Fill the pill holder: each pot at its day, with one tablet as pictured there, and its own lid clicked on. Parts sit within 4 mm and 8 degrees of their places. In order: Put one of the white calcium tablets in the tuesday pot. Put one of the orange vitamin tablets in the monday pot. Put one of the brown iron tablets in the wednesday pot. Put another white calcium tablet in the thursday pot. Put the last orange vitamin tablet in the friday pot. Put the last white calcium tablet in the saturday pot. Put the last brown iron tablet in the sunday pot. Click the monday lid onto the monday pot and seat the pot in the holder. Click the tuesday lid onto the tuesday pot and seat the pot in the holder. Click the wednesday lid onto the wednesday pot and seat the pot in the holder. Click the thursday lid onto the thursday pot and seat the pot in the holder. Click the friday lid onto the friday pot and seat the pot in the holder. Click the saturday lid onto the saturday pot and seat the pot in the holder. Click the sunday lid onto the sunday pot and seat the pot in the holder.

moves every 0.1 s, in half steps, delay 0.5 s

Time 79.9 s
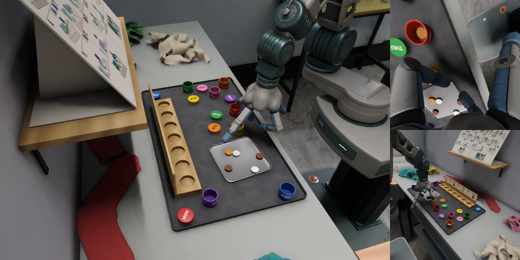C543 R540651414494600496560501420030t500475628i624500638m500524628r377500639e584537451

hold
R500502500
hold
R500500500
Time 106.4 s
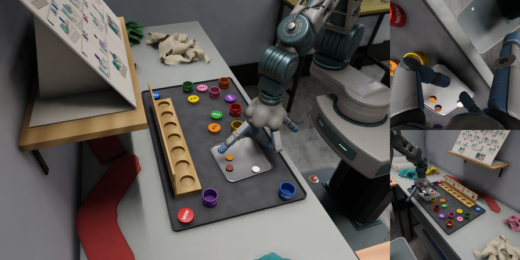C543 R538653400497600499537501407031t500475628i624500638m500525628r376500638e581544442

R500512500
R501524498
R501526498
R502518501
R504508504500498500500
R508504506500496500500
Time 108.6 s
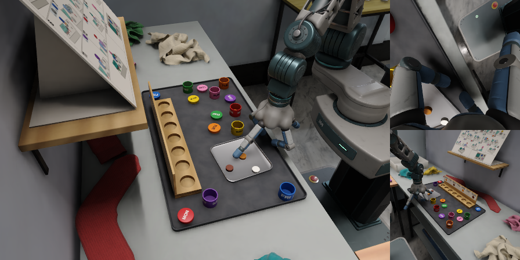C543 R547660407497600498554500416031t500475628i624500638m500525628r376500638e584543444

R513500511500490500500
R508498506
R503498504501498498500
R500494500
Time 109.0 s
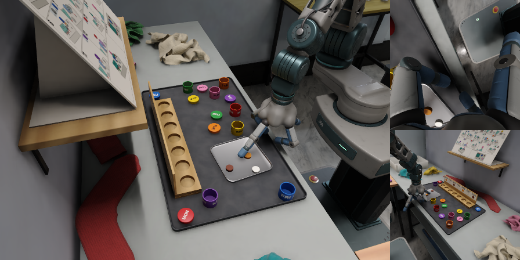C543 R550660410497600498560500420031t500475628i624500638m500525628r376500638e586542445

R496482498499502502500
R494470495498506504500
R478464478496516503500e509500504
R459466457496526503500e491508487
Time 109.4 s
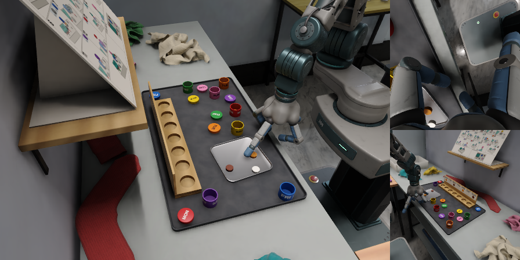C543 R552660411497600498565500424031t500475628i624500638m500525628r376500638e588541447

R444478441499532502500
R438496436499536502500
R439516439499536502500
R450530448499532502500
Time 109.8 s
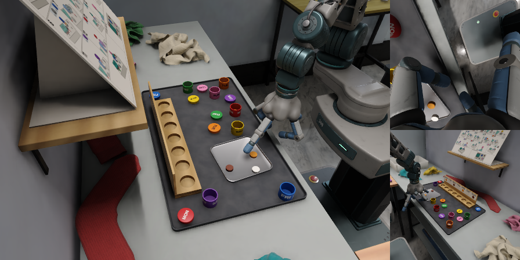C543 R551655410496600497563500422031t500475628i624500638m500525628r376500638e590540449

R466536465500522500500
R484534483500512500500
R496524496
R498512499
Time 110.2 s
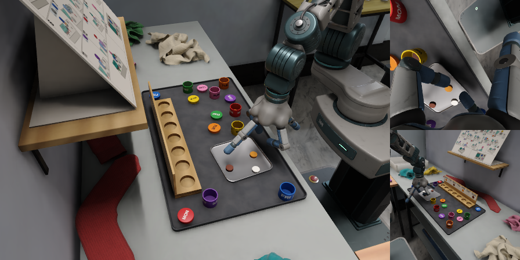C543 R539652398494600497542500409031t500475628i624500638m500525628r376500638e584542443

hold
hold
hold
R499504502
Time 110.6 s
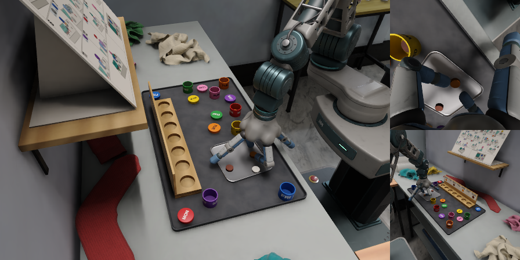C543 R533659392494600499529500404031t500475628i624500638m500525628r376500638e575548434

R499508502
R499510502
R500510500
hold
R500504500
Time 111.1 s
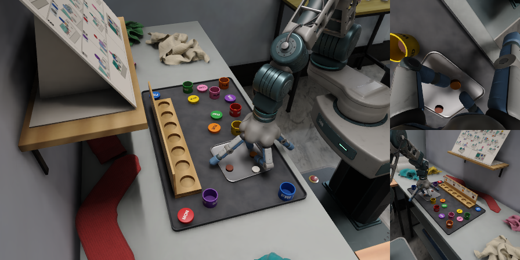C543 R533660392494600498529500404031t500475628i624500638m500525628r376500638e574548434

Rm500501500
hold
hold
Rt500504501m500496501
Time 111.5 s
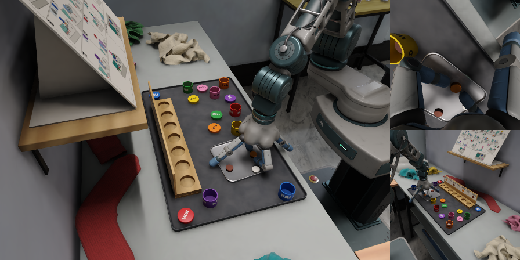C543 R533662392494600498529500404030t500475627i624500638m500524627r376500638e573549433

R500502500
Rt500505501m500496501
Rt500505500m500495500
R500504500t500505500m500495500
Rt500505500m500495500
Rt500499500m500500499
Rt500499499i498500502m500500499r502500502
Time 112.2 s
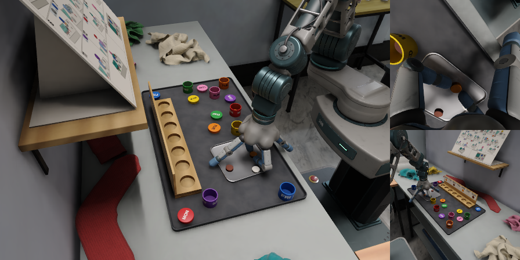C543 R533662392494600498529500404023t500479627i624500638m500521627r376500638e573549433

Ri497500503r503500503
hold
Rt500500501i497500502m500500501r503500502
R500500500
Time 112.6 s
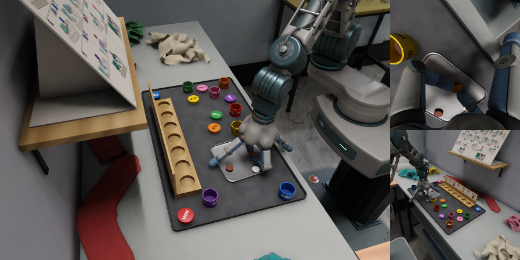C543 R533662392494600498529500404015t500484627i624500638m500518627r376500638e573549433

R502496501
R500492500i495500504r505500504
R500488500i497500503m500499499r503500503
R500484500t500501499i497500503r503500503
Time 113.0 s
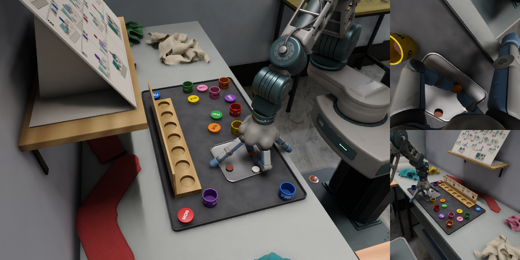C543 R533662392494600498529500404016t500483626i622500640m500518626r378500640e573549433

R500482500i497500502r503500502
R500486500
hold
hold
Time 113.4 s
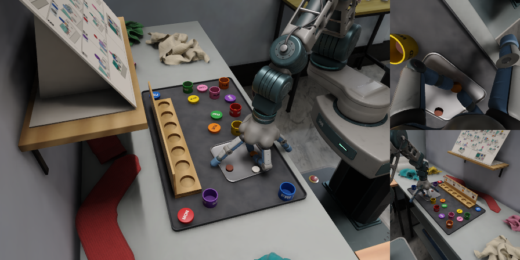C543 R533661392494600498529500404017t500482627i619500642m500519627r381500642e574549433

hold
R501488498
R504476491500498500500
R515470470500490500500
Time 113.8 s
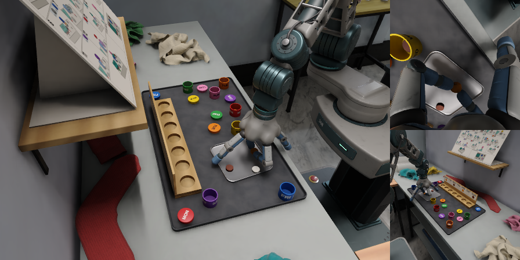C543 R533658392494600498529500404017t500483627i616500645m500519627r384500645e575547435

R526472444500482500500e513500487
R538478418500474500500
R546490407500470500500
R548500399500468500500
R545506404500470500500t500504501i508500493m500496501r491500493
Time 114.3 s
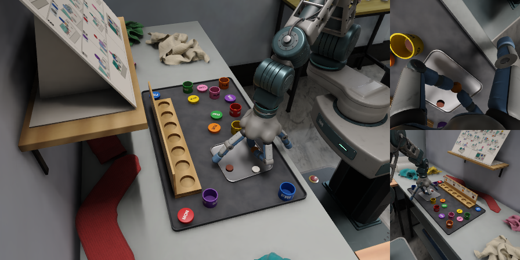C543 R533656392494600498529500404017t500483627i616500645m500519627r385500645e575546435

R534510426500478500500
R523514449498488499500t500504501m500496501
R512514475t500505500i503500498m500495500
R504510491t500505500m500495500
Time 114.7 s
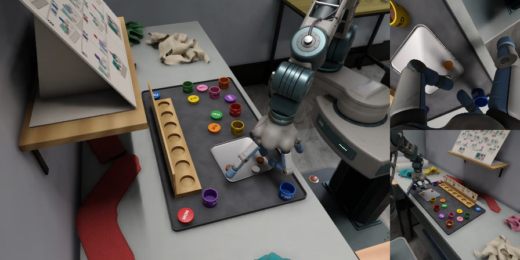C543 R541651376494600497545500411016t500483627i616500645m500518626r385500645e577547429

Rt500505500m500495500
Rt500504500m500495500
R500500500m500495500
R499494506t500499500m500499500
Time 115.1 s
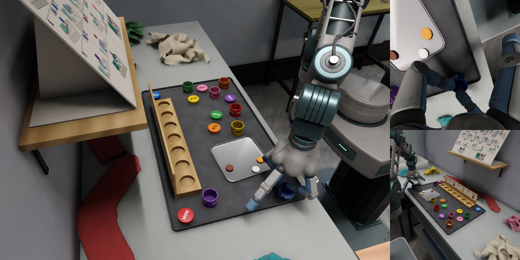C543 R548653360495600497559501420008t500487628i623500639m500514627r377500639e575550419

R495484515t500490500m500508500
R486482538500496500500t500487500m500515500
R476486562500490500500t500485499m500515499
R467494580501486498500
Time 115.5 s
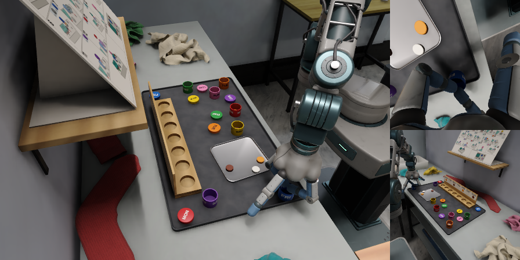C543 R549654359495600496560500420000t500493628i624500638m500509628r376500638e575550417

R465500590503486499500m500505499
R465514585503486499500
R470528574501488498500
R479536552501492498500
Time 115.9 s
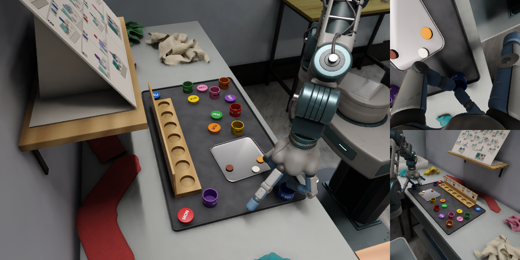C543 R548652362495600496560500420011t500485628i624500638m500515628r376500638e576548421

R489534528502496501500
R496524509502498501500
R499514502
R500506500
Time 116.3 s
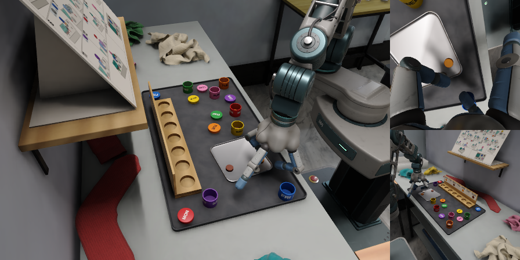C543 R540652380496600496568500427030t500475627i624500638m500525628r376500638e576545431

hold
hold
R500504500
R501508498e503506499
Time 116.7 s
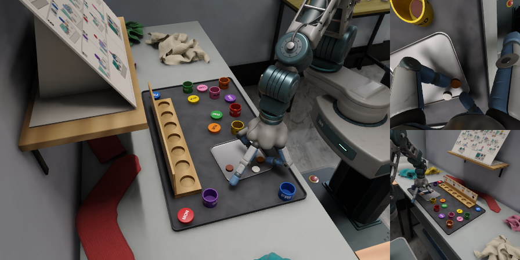C543 R537659387497600496572500430031t500475627i624500638m500525628r376500638e574547432

R501512498e502510496
R500510500
R500506500
R500504500
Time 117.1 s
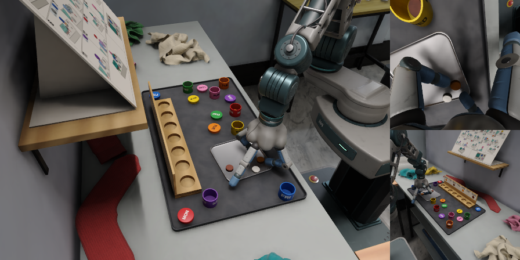C543 R537660387497600497571500430031t500475627i624500638m500525628r376500638e573547432

hold
hold
Rt500504501m500496501
R500500500
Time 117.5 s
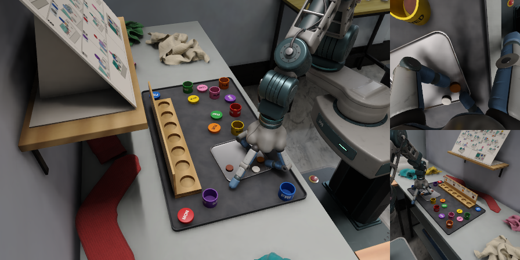C543 R537662387497600497571500430031t500475627i624500638m500525628r376500638e573548431

R500502500t500505501m500496501
Rt500505500m500495500
Rt500505500m500495500
R500504500t500505500m500495500
Rt500500499i499500501m500500499r501500501
Rt500499499i497500503m500500499r502500502
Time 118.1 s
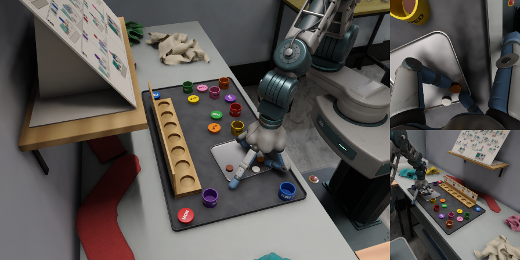C543 R537662387496600497571500430025t500478627i624500638m500522627r376500638e573548431

Ri496500504r503500503
hold
hold
R500498500
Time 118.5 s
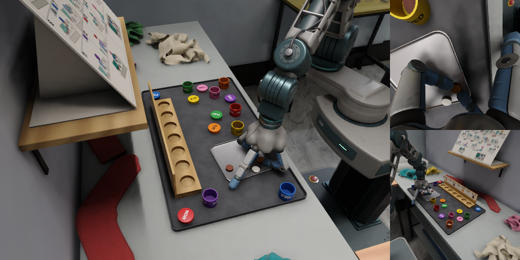C543 R537662387496600496571500430015t500484627i624500638m500518627r376500638e573549431

R500494500
R500490500i498500502r503500502
R500486500
R500484500r502500501
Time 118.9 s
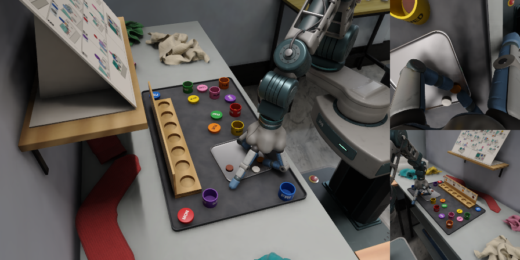C543 R537662387496600496571500430017t500482626i623500639m500518626r377500639e573549431

R500484500r503500503
R500490500
R500496500
Rr501500500
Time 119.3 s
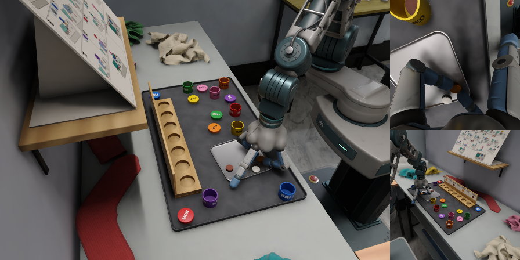C543 R538661387496600497571500430017t500482627i621500641m500518627r379500641e574548432

Rr498500498
hold
R500494500
R501484498
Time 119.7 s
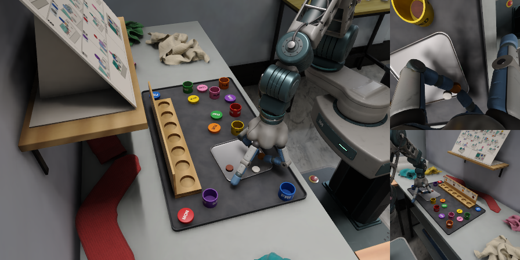C543 R538658387496600496571500430017t500482627i620500641m500518627r382500644e575547433

R504476487
R512470466500502500500
R523472440500504500500
R533482420500506500500
R537494411500506500500
R535504410500506500500
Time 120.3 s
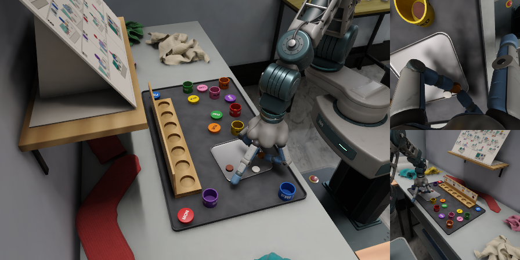C543 R538657387496600496571500430017t500482627i620500641m500518627r381500642e575546433

R530510426500506500500e496522449
R521514448
R512514470
R504510487
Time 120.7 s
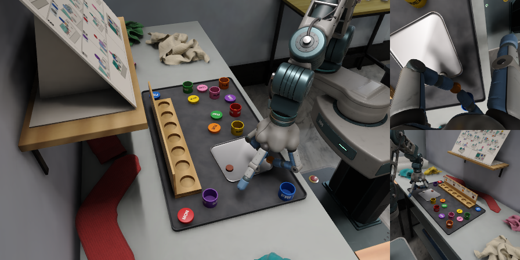C543 R542651376496600496569500428017t500482627i620500641m500518627r380500642e576546429

R501508498
hold
R500500500
hold
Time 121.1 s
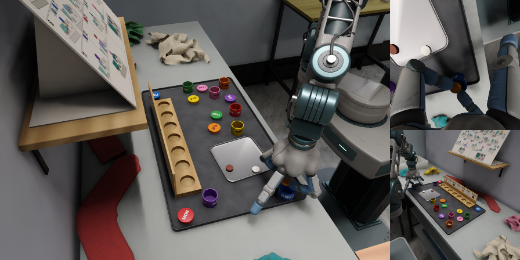C543 R549653360496600497567501425017t500482627i620500641m500518627r380500642e575550418

hold
hold
hold
Rt500499500m500501500
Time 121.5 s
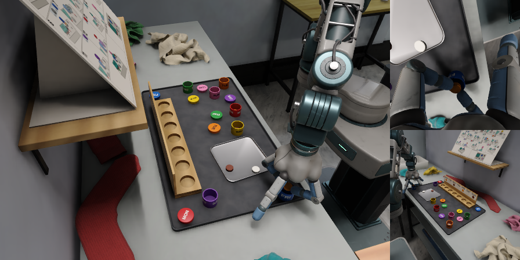C543 R549655359496600497567500425017t500482627i620500641m500518627r380500642e574550417

Rt500496500m500504500
Rt500494500m500506500
R499498502t500494500i502500498r498500498
R500490509t500496501r497500497
R502484523i503500497m500502501r496500497
R508484551500498500500
R512488575501498498500r498500498
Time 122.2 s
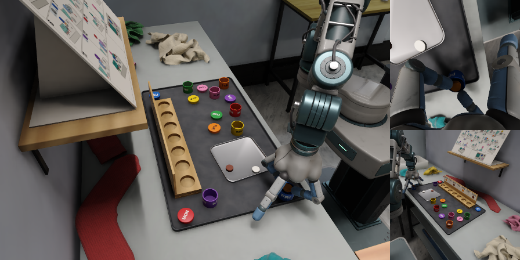C543 R549654358496600497567500426021t500480627i620500641m500520627r380500642e574550417

R515492592i501500499
R514498598
R516504595503498499500
R513508587504498497500
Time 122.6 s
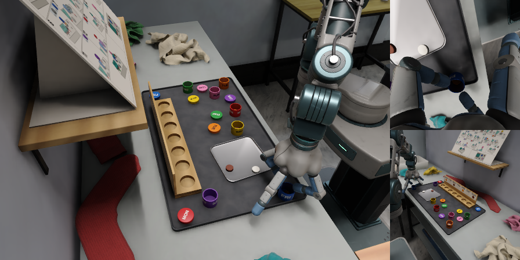C543 R549652362496600496567500426031t500475627i623500639m500525627r378500640e575549419

R508512564
R505514540
R504512520
R502508505e507504499
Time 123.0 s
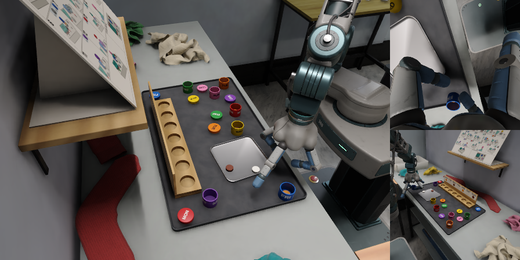C543 R552651381496600497567500426031t500475627i624500638m500525628r376500638e581543433

hold
R500502500
hold
hold
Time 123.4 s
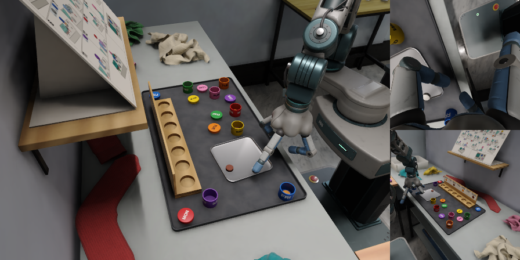C543 R554654393498600498568500427031t500475628i624500638m500525628r376500638e585541441

hold
R500512500
R500524500
R500524500
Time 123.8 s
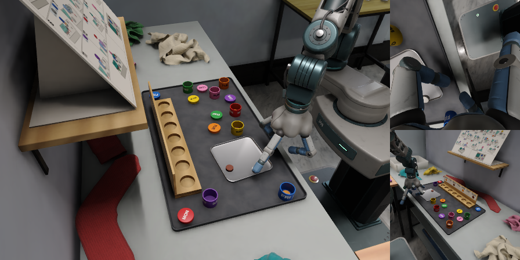C543 R554655394498600498568500427031t500475628i624500638m500525628r376500638e586542441

R500518500
R502510505
R503504513
R504500520
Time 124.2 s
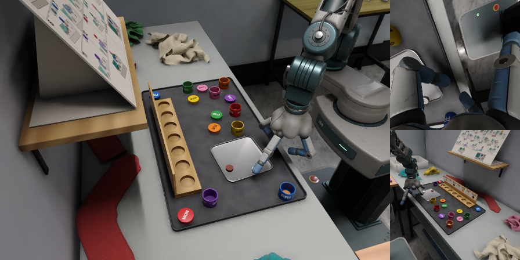C543 R554656394498600498568500427031t500475628i624500638m500525628r376500638e585542440

R506500528r499500499
R506500532r501500500
R506500532r501500500
R506500525r501500500
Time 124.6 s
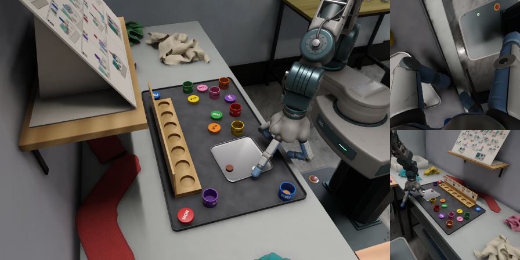C543 R554660394498600498568500427031t500475628i624500638m500525628r376500638e584543438

R503500517r499500500
R501498507r500500501
R501494503r499500500
R498482499500502500500
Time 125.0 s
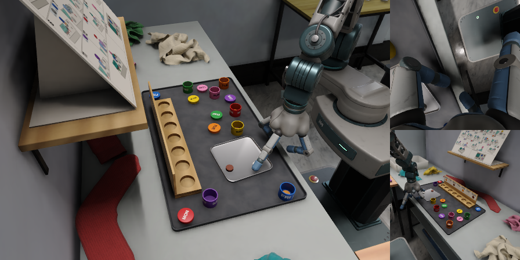C543 R556660400497600498568500427031t500475628i624500638m500525628r376500638e586542441

R494470495499506502500
R473464478499518502500
R453466464499528502500
R436478453500536500500
